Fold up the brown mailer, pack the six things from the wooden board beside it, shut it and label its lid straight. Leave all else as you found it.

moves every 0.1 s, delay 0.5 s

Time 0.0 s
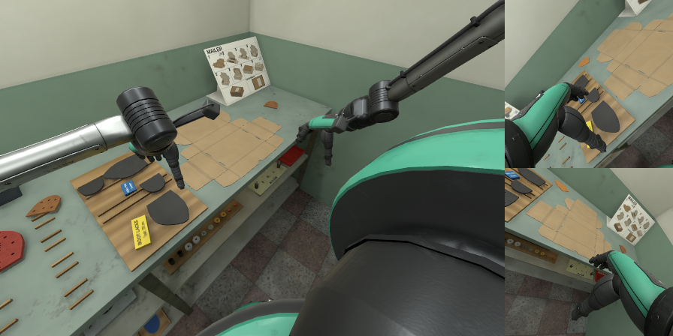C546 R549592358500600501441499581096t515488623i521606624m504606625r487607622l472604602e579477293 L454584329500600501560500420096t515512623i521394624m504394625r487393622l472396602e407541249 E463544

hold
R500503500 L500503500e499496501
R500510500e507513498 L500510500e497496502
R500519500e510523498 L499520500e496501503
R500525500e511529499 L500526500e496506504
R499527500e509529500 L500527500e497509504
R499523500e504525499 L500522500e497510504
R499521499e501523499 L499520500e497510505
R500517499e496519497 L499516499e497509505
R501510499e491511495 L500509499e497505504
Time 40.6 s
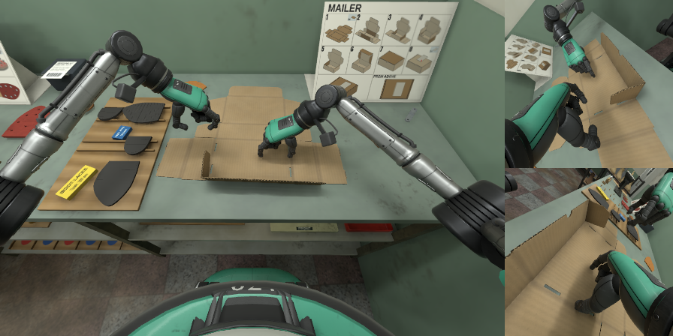C556 R519615338500600501400500501049t514503624i513591625m506544573r490541565l479539558e594574275 L463595349498600498400498495031t516484608i515421614m507456574r490460566l478461559e408566281 E500550

R502515498 L499539505t500502500
L500522503
L500512502
L500511501
hold
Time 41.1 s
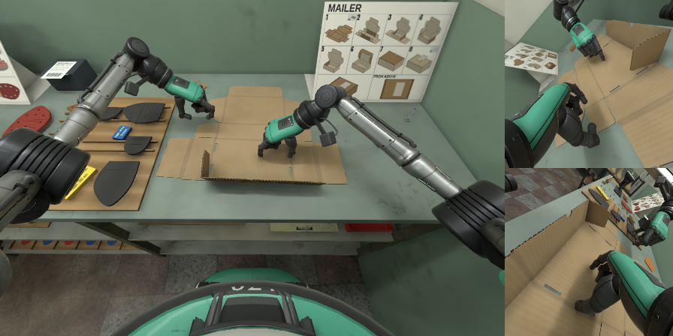C556 R519615338500600501400500501049t515503624i513591625m506544573r490541565l479539558e594574275 L459611367509600499401509505029t516483607i515421611m506456574r490460566l479461560e424562291 E500550

L500507501
hold
Lt500501500
L501506501
R502516499 L504505501
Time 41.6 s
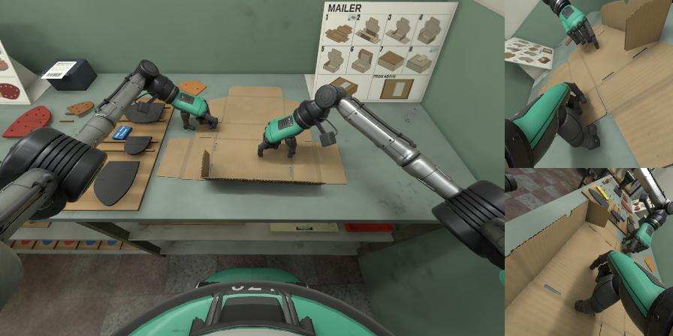C556 R519615338500600501400500501049t514503624i513591625m506544573r490541565l479539558e593575275 L458620368509600500401509505030t516484607i516422607m506456574r490460566l479461560e426562292 E500550

R502517499 L508503500
L511503500t500501500
L510503501
hold
L506504501
hold
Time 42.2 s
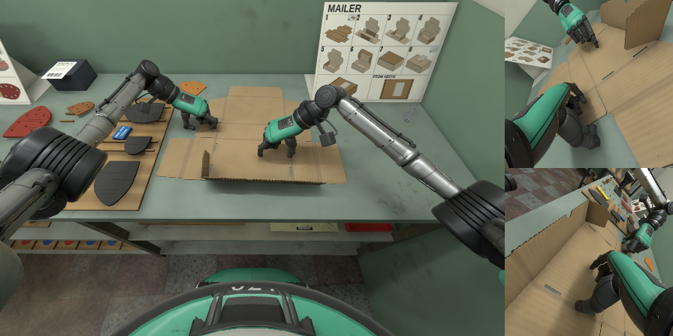C556 R519615338500600501400500501050t514503624i513591625m506544573r490541565l479539558e593575275 L459620368508600500400508505030t516484607i516422607m506456574r490460566l479461560e426563292 E500550

Lt499498499
Lt499497499
L505502500
R503517498 L506499501t499496499
L506496501
L506493501t500495498
hold
L506498501t500494497
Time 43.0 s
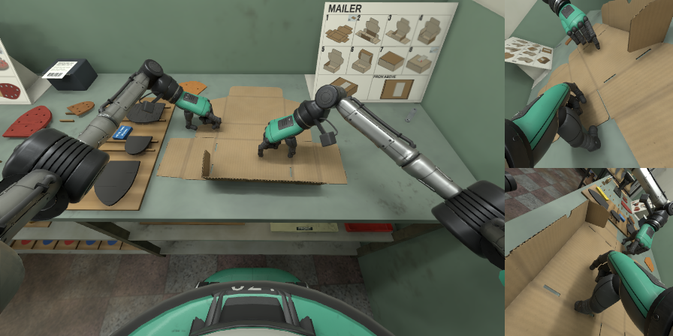C556 R520615338500600501400500501050t514502624i513590625m506544573r490541565l479539558e594575275 L461619368508600500400508505033t516487608i516422607m506456574r490460566l479461560e427563292 E500550

hold
hold
Lt500495497
L507499500
L509493500
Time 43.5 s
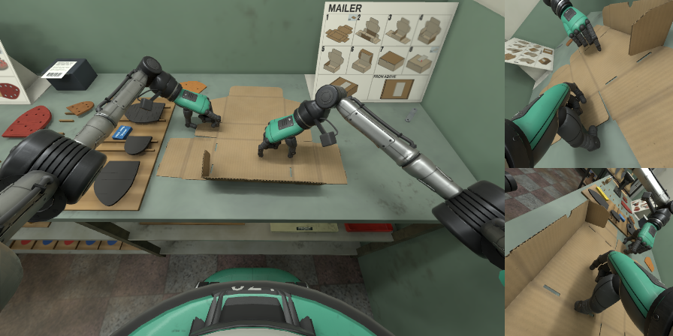C556 R520615338500600501400500501050t515502624i513590625m506544573r490541565l479539558e594575275 L461617368508600500400508504032t515486608i516422607m506456574r490460566l479461560e426563292 E500550

L510487500
L514482500e495497500
L518480499e496496500
L524479499t501496497
L529481499
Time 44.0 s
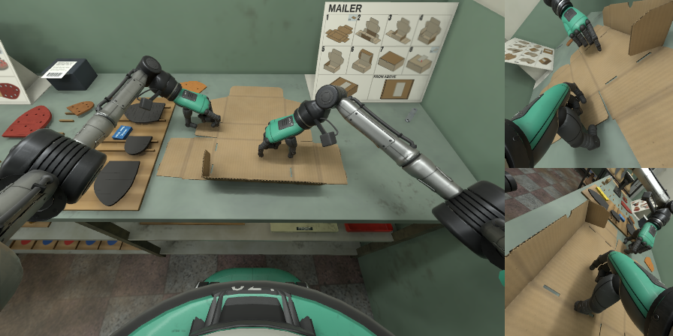C556 R520615338500600501400500501050t515501624i513590625m506544573r490541565l479539558e594575275 L461617368508600500400508504031t515485608i516422607m506456574r490460566l479461560e425563291 E500550

L534488499499500498500t501499499
L537496499499500496500
L536507500499500494500t501503500
L533513500499500493500t500503500
L530517500499500493500t500504500
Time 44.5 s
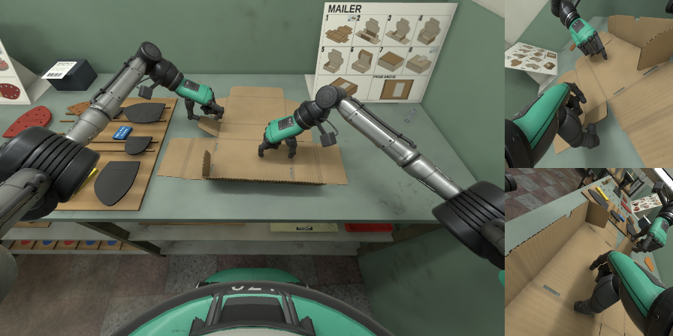C556 R520615338500600501400500501050t515501624i513590625m506544573r490541565l479539558e594575275 L467606368509600501400509505027t516481606i516422607m506456574r490460566l479461560e424561292 E500550

L528518501499500493500t500503500
L523521501500500493500t500503500
L518523501500499494500t499503500
L511516501
L504508502500500499500
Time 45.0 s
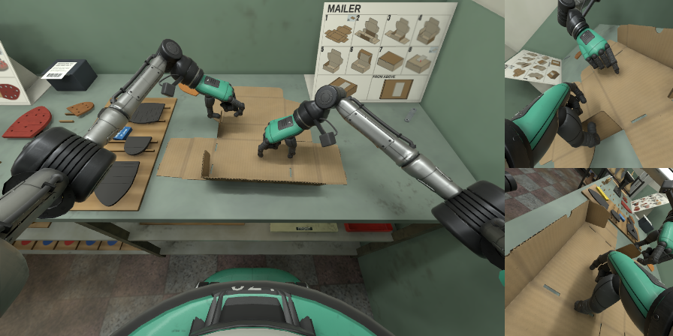C556 R519615338500600501400500501050t515502624i513590625m506544573r490541565l479539558e593575275 L484607367517599499402517505027t516482606i516422607m506456574r490460566l479461560e432564293 E500550

L501502502
hold
hold
hold
hold
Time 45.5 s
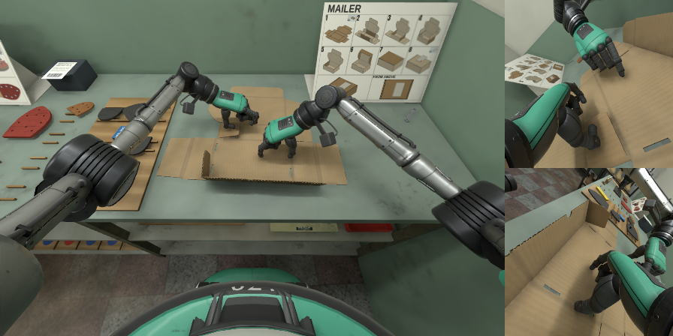C556 R519615338500600501400500501050t515502624i513590625m506544573r490541565l479539558e593575275 L494615366525597499403525504031t516485607i516422607m506456574r490460566l479461560e438567292 E500550

hold
L499502502
hold
L500502502
Lt500500499
hold
R502513497 L500499502t500503503i499497504
R504495491t500497501i502505501m500500501l500500501 L498486500t499510511i499491512
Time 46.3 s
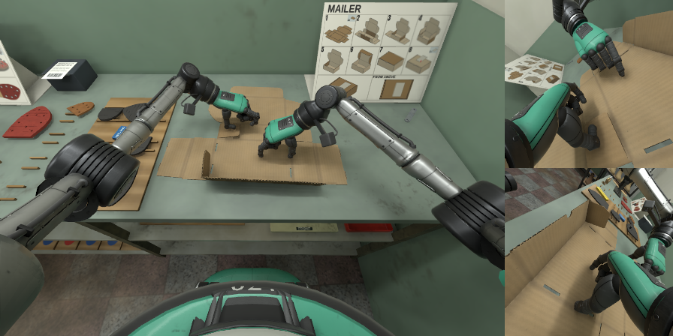C556 R519615338500600501400500501050t515502624i513590625m506544573r490541565l479539558e593575275 L494615366525597499403525505031t516485607i516422607m506456574r490460566l479461560e437567293 E500550

R505473485t500490500i502511500r500499501 L495471498t499515517i500487517
R505452483t501487499i502512499m500500501 L494464494500500501500t493516512i500487512
R506447481500501500500t501490498i501509498m500500501e517483500 L494465489500500503500t499510506e480496497
R511461480499507500500 L495476482500500507500t502503501i500497501
R516478480499514500500 L497486477500501511500
